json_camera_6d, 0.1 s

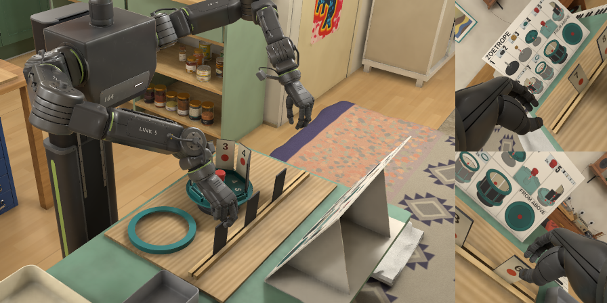R -13 159 1296, -4 85 53, 81 34 -48, 19, tips 12 24 105, 20 55 105, 6 55 106, -8 34 55, -18 33 50. L 193 -82 1560, -4 85 53, -63 -43 65, 18, tips 12 -24 105, 20 -54 106, 5 -55 106, -8 -34 55, -18 -33 50. Base. Camera 943, 4 -85 -53
{"right": {"position": [-0.013, 0.159, 1.296], "rotation": [0.585, -0.405, 0.702, 0.810, 0.339, -0.479], "gripper": 0.019, "thumb": [0.012, 0.024, 0.105], "index": [0.020, 0.055, 0.105], "middle": [0.006, 0.055, 0.106], "ring": [-0.008, 0.034, 0.055], "little": [-0.018, 0.033, 0.050]}, "left": {"position": [0.193, -0.082, 1.560], "rotation": [-0.773, 0.307, -0.554, -0.633, -0.427, 0.646], "gripper": 0.018, "thumb": [0.012, -0.024, 0.105], "index": [0.020, -0.054, 0.106], "middle": [0.005, -0.055, 0.106], "ring": [-0.008, -0.034, 0.055], "little": [-0.018, -0.033, 0.050]}, "base": [0.000, 0.000, 0.000]}

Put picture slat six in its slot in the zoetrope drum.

{"right": {"position": [-0.014, 0.182, 1.311], "rotation": [0.585, -0.405, 0.703, 0.810, 0.338, -0.480], "gripper": 0.008, "thumb": [0.013, 0.031, 0.105], "index": [0.020, 0.050, 0.105], "middle": [0.005, 0.049, 0.106], "ring": [-0.008, 0.034, 0.056], "little": [-0.017, 0.033, 0.049]}, "left": {"position": [0.194, -0.081, 1.560], "rotation": [-0.773, 0.307, -0.555, -0.633, -0.428, 0.646], "gripper": 0.018, "thumb": [0.012, -0.024, 0.105], "index": [0.020, -0.054, 0.106], "middle": [0.005, -0.055, 0.106], "ring": [-0.008, -0.034, 0.055], "little": [-0.017, -0.033, 0.050]}, "base": [0.000, 0.000, 0.000]}
